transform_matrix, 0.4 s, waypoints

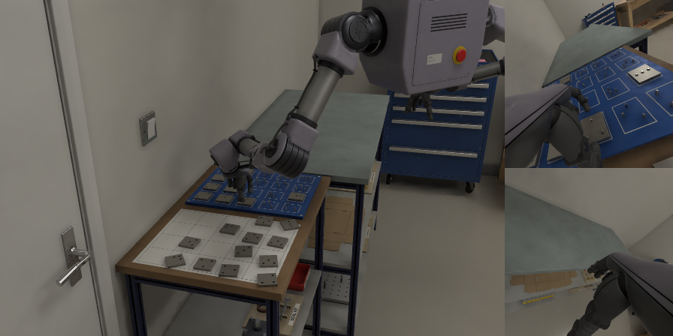R 363 -401 196, 0 0 -100, 100 0 0, 96, tips 15 -12 123, 26 105 124, 5 106 125, -16 106 122, -40 102 103. L 350 367 36, -11 -11 -99, -79 61 2, 35, tips 14 -12 112, 24 -81 114, 5 -43 67, -12 -41 59, -27 -39 54. Base. Camera -1032 1054 809, 82 -42 -40, -47 -88 -2
right matrix: 0.000 1.000 0.000 0.363 1.000 0.000 0.001 -0.401 0.001 0.000 -1.000 0.196; gripper: 0.096; thumb: 0.015 -0.012 0.123; index: 0.026 0.105 0.124; middle: 0.005 0.106 0.125; ring: -0.016 0.106 0.122; little: -0.040 0.102 0.103
left matrix: -0.602 -0.791 -0.108 0.350 -0.784 0.612 -0.105 0.367 0.149 0.021 -0.989 0.036; gripper: 0.035; thumb: 0.014 -0.012 0.112; index: 0.024 -0.081 0.114; middle: 0.005 -0.043 0.067; ring: -0.012 -0.041 0.059; little: -0.027 -0.039 0.054
base: 0.000 0.000 0.000

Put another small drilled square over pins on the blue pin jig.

right matrix: 0.000 1.000 0.000 0.363 1.000 0.000 0.000 -0.402 0.000 0.000 -1.000 0.196
left matrix: -0.586 -0.802 -0.113 0.250 -0.794 0.597 -0.115 0.466 0.160 0.023 -0.987 0.041; gripper: 0.037; thumb: 0.015 -0.010 0.114; index: 0.024 -0.082 0.116; middle: 0.005 -0.043 0.074; ring: -0.011 -0.040 0.065; little: -0.027 -0.038 0.060
